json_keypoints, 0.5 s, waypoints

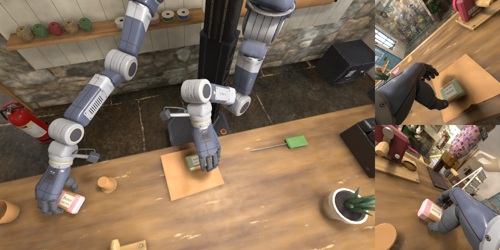R 799 -70 959, 30 7 -95, 93 22 31, 51, tips 15 12 124, 21 77 125, 4 78 125, -12 76 122, -28 74 109. L 449 224 985, 2 3 -100, -67 -74 -3, 72, tips 15 -3 125, 21 -90 125, 4 -90 126, -13 -91 122, -27 -91 109. Camera 660 306 1608, -41 -26 -87, -53 85 0
{"right": {"points": [763.3, -79.0, 1072.9, 766.0, -77.9, 947.8, 831.8, -62.5, 969.5], "thumb": [14.9, 11.5, 124.2], "index": [20.6, 77.3, 125.4], "middle": [4.1, 77.7, 125.5], "ring": [-11.9, 76.3, 121.8], "little": [-27.8, 73.6, 108.9]}, "left": {"points": [446.7, 220.9, 1104.7, 418.2, 190.0, 983.2, 479.9, 258.4, 986.3], "thumb": [15.4, -3.1, 124.6], "index": [21.1, -90.3, 125.5], "middle": [3.8, -90.4, 125.7], "ring": [-12.7, -90.9, 121.7], "little": [-27.1, -90.8, 108.6]}}

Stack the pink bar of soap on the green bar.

{"right": {"points": [730.9, -6.0, 1125.5, 740.5, -1.7, 1002.7, 790.0, 18.0, 1020.0], "thumb": [16.3, 39.6, 119.1], "index": [21.0, 61.8, 122.6], "middle": [4.1, 68.2, 123.4], "ring": [-12.3, 72.7, 121.0], "little": [-27.8, 73.4, 108.9]}, "left": {"points": [374.2, 306.5, 1144.4, 353.8, 284.9, 1019.3, 416.9, 351.4, 1031.7], "thumb": [15.4, -3.4, 124.7], "index": [21.1, -90.5, 125.5], "middle": [3.9, -90.6, 125.7], "ring": [-12.6, -90.5, 121.7], "little": [-26.8, -92.9, 108.2]}}
